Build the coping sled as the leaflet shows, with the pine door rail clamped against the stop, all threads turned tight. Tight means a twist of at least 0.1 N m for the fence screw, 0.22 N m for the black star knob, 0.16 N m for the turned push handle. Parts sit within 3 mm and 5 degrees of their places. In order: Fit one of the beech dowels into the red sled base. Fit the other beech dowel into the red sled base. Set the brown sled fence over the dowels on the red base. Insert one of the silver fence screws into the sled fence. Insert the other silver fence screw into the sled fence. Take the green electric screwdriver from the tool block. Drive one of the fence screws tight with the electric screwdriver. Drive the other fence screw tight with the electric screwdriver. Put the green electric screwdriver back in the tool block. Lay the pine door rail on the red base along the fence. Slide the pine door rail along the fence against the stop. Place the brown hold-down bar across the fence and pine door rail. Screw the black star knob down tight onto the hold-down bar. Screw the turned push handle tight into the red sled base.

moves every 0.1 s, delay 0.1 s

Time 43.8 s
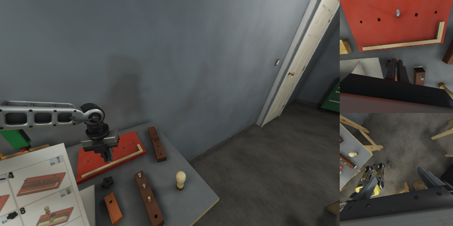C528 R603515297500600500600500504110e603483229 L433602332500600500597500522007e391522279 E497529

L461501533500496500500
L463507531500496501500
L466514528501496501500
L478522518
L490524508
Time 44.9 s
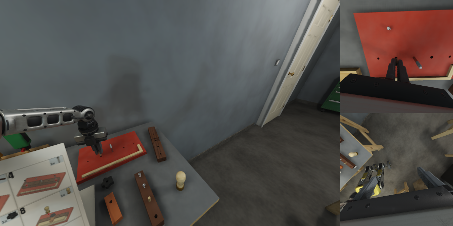C528 R603515297500600500600500504110e603483229 L412612349500600500596500530007e393532284 E497529

L499504500
L499505500
L500505500
L500505500
L500506500
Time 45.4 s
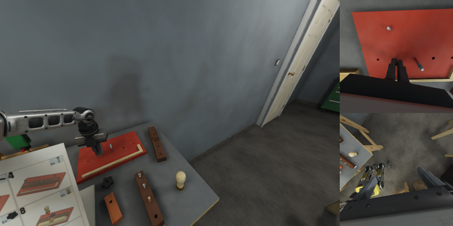C528 R603515297500600500600500504110e603483229 L412614349500600500596500530007e393533284 E497529

L500506500
L500505500e502500502
L500505500e502500502
L500504500e501501501
L500503500e501502502
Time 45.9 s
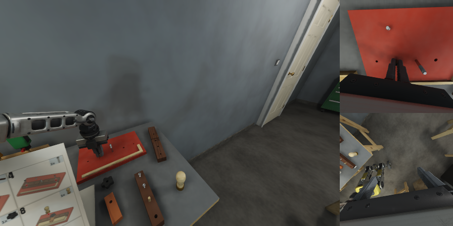C528 R603515297500600500600500504110e603483229 L412617349500600500595500530007e394534285 E497529

Le501500501
hold
hold
L500500500
hold
hold
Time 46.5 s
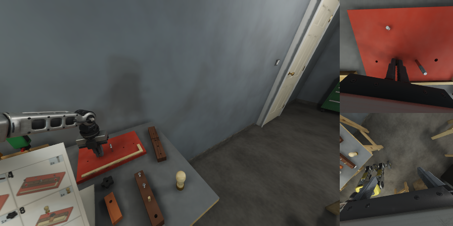C528 R603514297500600500600500504110e603483229 L412616349500600500596500530007e394533285 E497529

hold
L500500500500500500516
hold
hold
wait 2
L500493500
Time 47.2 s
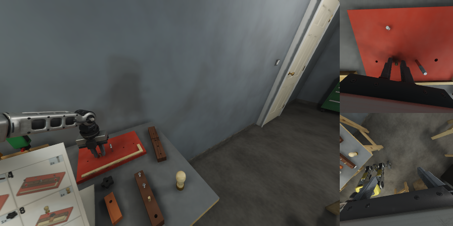C528 R603514297500600500600500504110e603483229 L412616349500600500596500530023e394533285 E497529

L500483499
L505470496
L512461491
L523466484
L533480476499499500500
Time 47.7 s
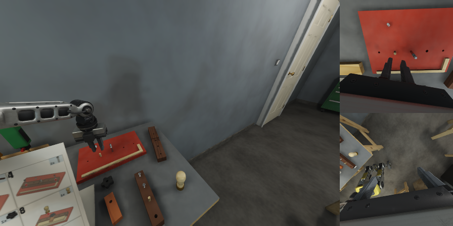C528 R603514297500600500600500504110e603483229 L415603346500600501596500530023e392527282 E497529

L540492472
L542497470e502488498
L543500469e505488501
L543500469
L543500470
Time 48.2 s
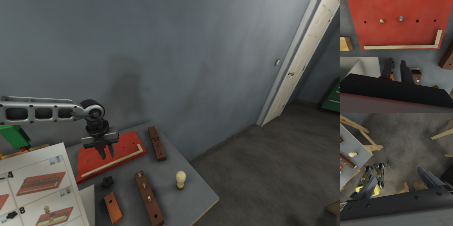C528 R603514297500600500600500504110e603483229 L437599331499600500595501530023e392520280 E497529

L542500470
L542500470
L543500470e519491512
L543500470e524490514
L542500470e526491514
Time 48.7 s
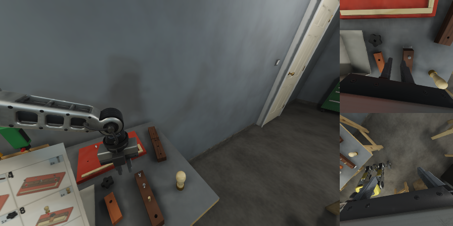C528 R603515297500600500600500504110e603483229 L460599314500600500595500530023e399516284 E497529

L542501470
L541502470
L532508477
L520516486
L509514494
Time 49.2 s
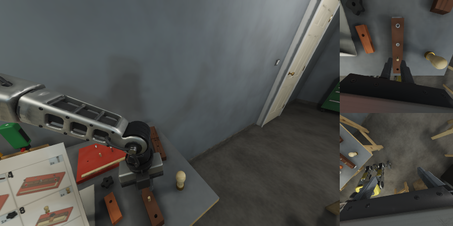C528 R603515297500600500600500504110e602483229 L479602300499600500595501530023e415513292 E497529

L503506498
hold
hold
L500508500
L500515500
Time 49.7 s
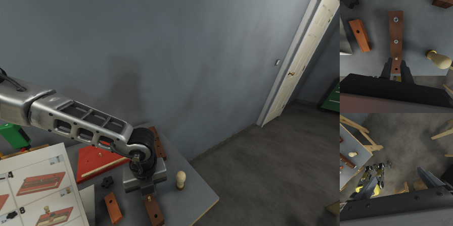C528 R603514297500600500600500504110e603483229 L481605299500600500595500530023e418515294 E497529

L499518499
L500516499
L500510500501500500500
hold
hold
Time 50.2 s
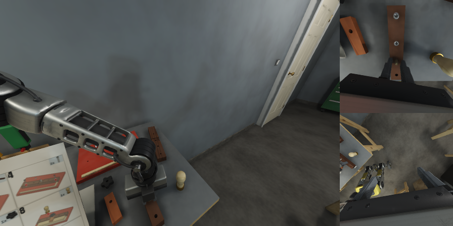C528 R603514297500600500600500504110e603483229 L481612298500600500595500530023e419519296 E497529

hold
L500500500500500500477
hold
hold
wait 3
L500489500e499490497
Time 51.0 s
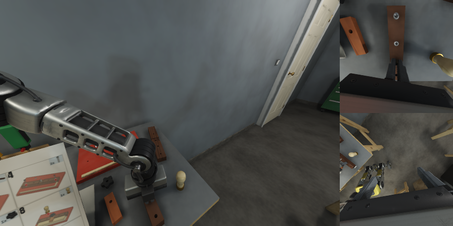C528 R603514297500600500600500504110e603483229 L481612298500600500595500530007e419519296 E497529

L500477500
L500470500
L500471500
L500481500
L500493500
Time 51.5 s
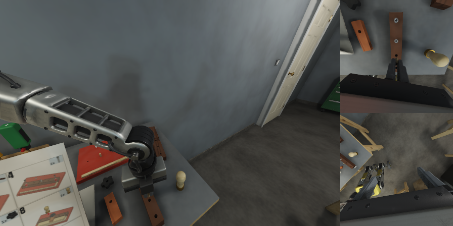C528 R603515297500600500600500504110e603483229 L481601299500600500595500530007e417513293 E497529

hold
hold
B500500496
B500500483
B500500465
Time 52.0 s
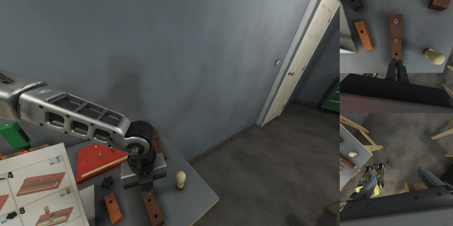C528 R603515297500600500600500504110e603483229 L481599299500600500595500530007e417512292 E497529

R501500499 L501500499 B500500449
B500500439
R501500499 L501500500500501500500 B500500437
B500500442
B500500453
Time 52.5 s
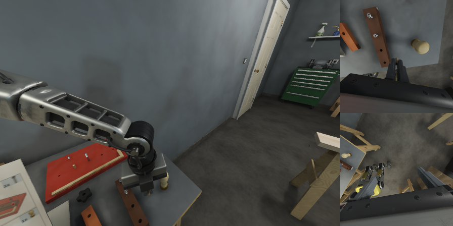C528 R604515297500600500600500504110e603483229 L481599298500600500595500530007e417512293 E497529

B500500468
L499500500 B500500486
R498500501
hold
L499500500500499500500
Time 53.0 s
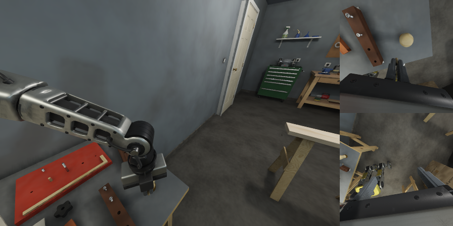C528 R603515297500600500600500504110e603483229 L481599298500600500596500530007e417512293 E497529

R501500500
hold
hold
hold
E509500
E531500
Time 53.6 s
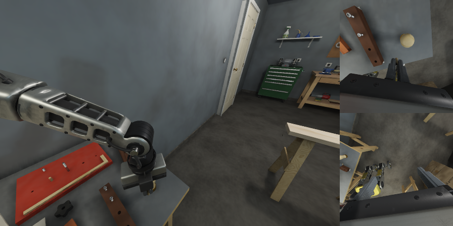C528 R604515297500600500600500504110e603483229 L481599298500600500595500530007e416512293 E497529

E559500
E575500
E570500
hold
hold
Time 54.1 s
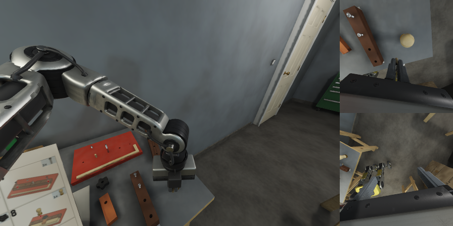C528 R619515262500600500597500474110e598483197 L503599300500600500600500501007e440512314 E514529

hold
hold
hold
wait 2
L490501510
L479502521
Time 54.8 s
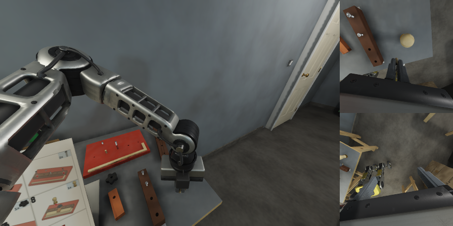C528 R621515257500600500595500470110e597483193 L506599300500600500600500496007e444512316 E517529

L469502531
L463503537
L461503540e459506492
L461503540e463506490
L461503540
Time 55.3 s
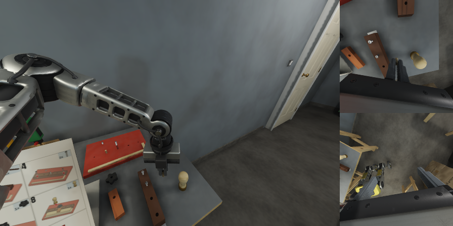C528 R621515257500600500595500470110e597483193 L490601316500600500600500496007e424515314 E517529

L461503540e466518490
L460503540
L460503539
L461503539
L461503540
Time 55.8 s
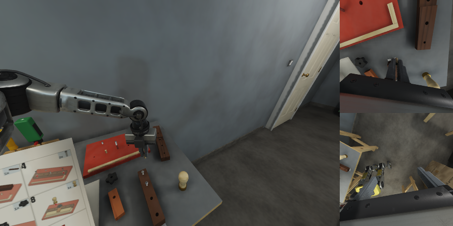C528 R621514257500600500595500470110e597483193 L469602338500600500600500496007e407522309 E517529

L461503540
L461504540
L461506540e500505501
L464508537
L475516526
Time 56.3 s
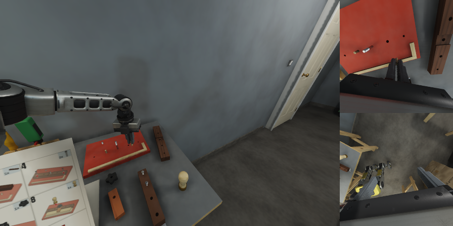C528 R621515257500600500595500470110e597483193 L448604360500600500600500496007e403527307 E517529

L487523514e503517504
L496517505e501513502
L499506501e500506501
hold
L500500500
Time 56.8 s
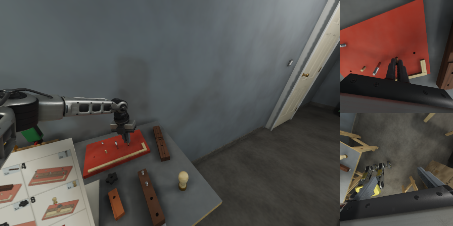C528 R621515257500600500595500470110e597483193 L440612367500600500600500496007e405533309 E517529

L500501500
L500502500
L500504500
L501505500
L501505500
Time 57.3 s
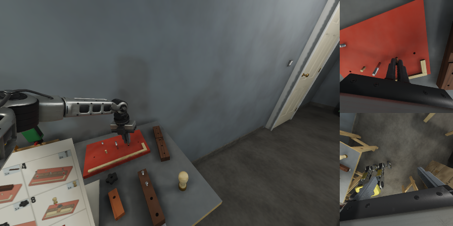C528 R621515257500600500595500470110e597483193 L440613367500600500600500496007e405533309 E517529

L500505500
L500505500
L500507500
L500506500
L500505500
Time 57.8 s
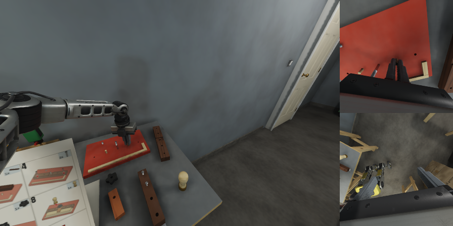C528 R621515257500600500595500470110e597483193 L440615367500600500600500496007e406534310 E517529

L500504500
L500503500
hold
hold
L500500500
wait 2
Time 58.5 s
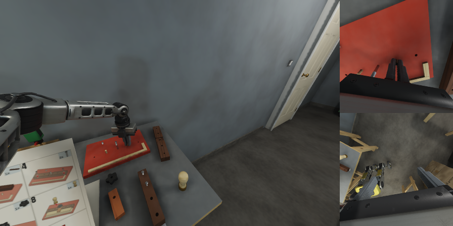C528 R621515257500600500595500470110e597483193 L440617367500600500600500496007e406535310 E517529

hold
L500500500500500500516
hold
hold
hold
L500497500
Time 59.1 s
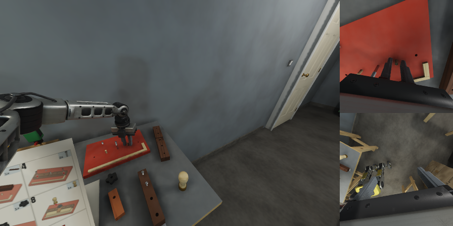C528 R621515257500600500595500470110e597483193 L440617367500600500600500496023e406535310 E517529

L500488500
L506480502500499500507
L519477505500497500500
L533480508500494500511
L544489510500491500500
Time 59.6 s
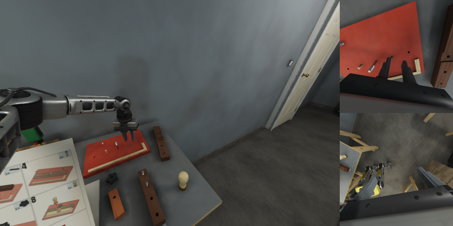C528 R621515257500600500595500470110e597483193 L446608369500600500600500499040e407532310 E517529

L549497512500489500511
L551500512500489500500
L551500512500490500511
L551500512500490499500
L545504511500491499503
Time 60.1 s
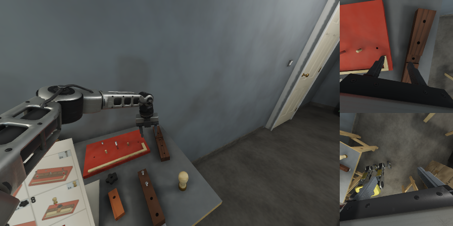C528 R621515257500600500595500470110e597483193 L472607375500600500598500518063e427533319 E517529

L531512507500493500500
L517515504
L506510502501499500500
hold
hold
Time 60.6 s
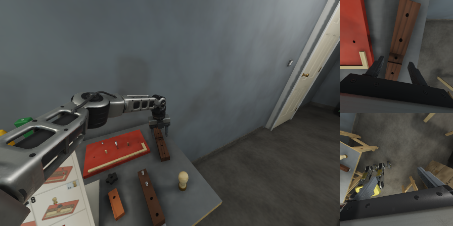C528 R621515257500600500595500470110e597483193 L484611377500600500596500527066e443538321 E517529

hold
hold
L500510500
L500519500
L500524500
L500522500
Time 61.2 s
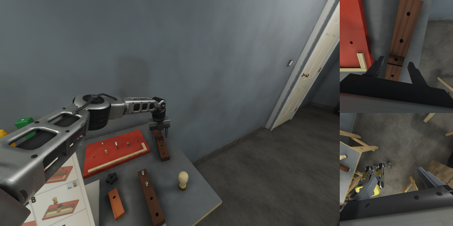C528 R621515257500600500595500470110e597483193 L484615377500600500596500527066e443540321 E517529

L500514500e505506500
Le504500501
hold
hold
hold
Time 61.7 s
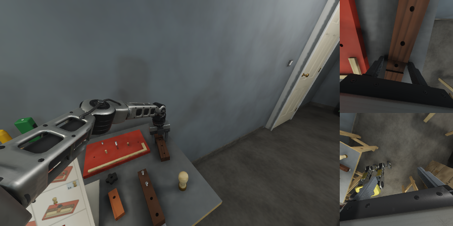C528 R621515257500600500595500470110e597483193 L484621377500600500596500527066e445543321 E517529

L500500500500499500460
L500500500500499500460
L500500500500500500460
L500500500500500500490
L500500500500500500490
L500500500500500500490
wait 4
L499486500
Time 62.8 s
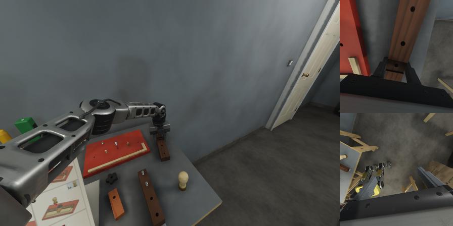C528 R621515257500600500595500470110e597483193 L484621377500600500596500527045e445543321 E517529

L498471499500499500500
L492456498500493500500
L486451495500486500500
L477457493500479499500
L470469491499473499500
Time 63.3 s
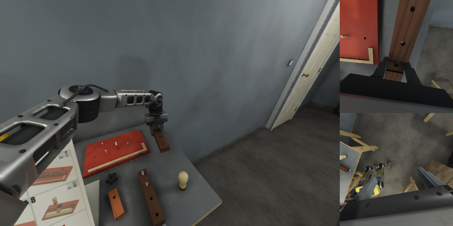C528 R621515257500600500595500470110e597483193 L479603376500600501591500541045e438533320 E517529

L467481490499470500500
L468489490500469500500
L467495490500470500500e472490490
L467498490499470500500e474492489
L468500490499470500500e475496489
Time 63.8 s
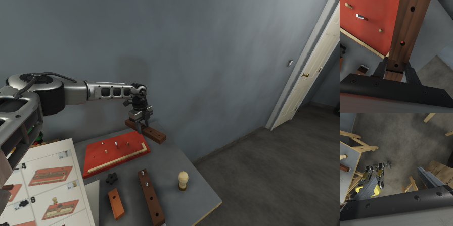C528 R621515257500600500595500470110e597483193 L462595371500600500556499583045e420525316 E517529

L467500490500470501500e474497487
L467499490500470500500
L468499490500469500500e473505485
L468500490500469500500
L467500490499470500500
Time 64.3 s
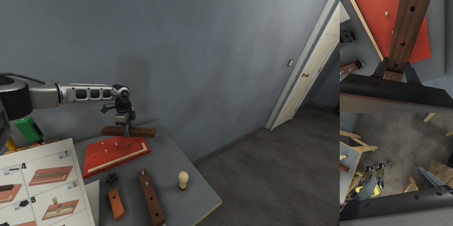C528 R621515257500600500595500470110e597483193 L444595366500600500502500600045e406524308 E517529

L467500490500470500500
L469503490500471500500
L477511492500478500500e485510489
L486518495499487501500e492513495
L494514498500494501500e497509499
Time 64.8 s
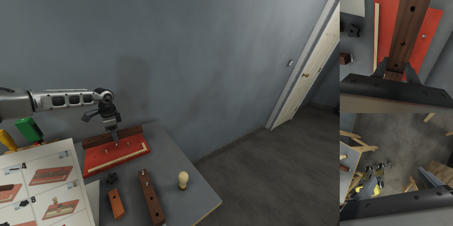C528 R621515257500600500595500470110e597483193 L429599361500600500455500589045e395528300 E517529

L498505500e500502501
hold
hold
hold
L501501500
L501503500
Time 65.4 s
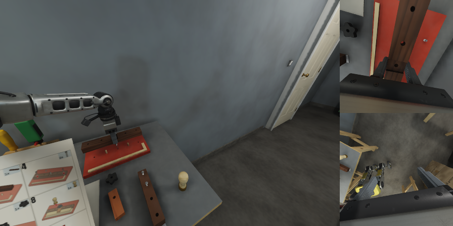C528 R621515257500600500595500470110e597483193 L428602361500600500452500588045e394530300 E517529

L500505500
L500505500
L500505500
L500505500
L500505500
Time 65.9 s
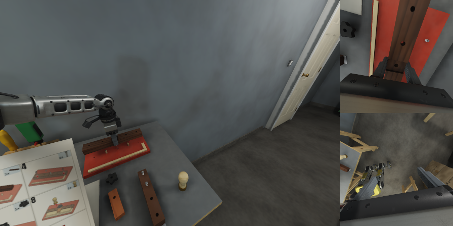C528 R621515257500600500595500470110e597483193 L428605361500600500452500588045e394531300 E517529

L500505500
L500505500
L500505500
L500505500
L500505500
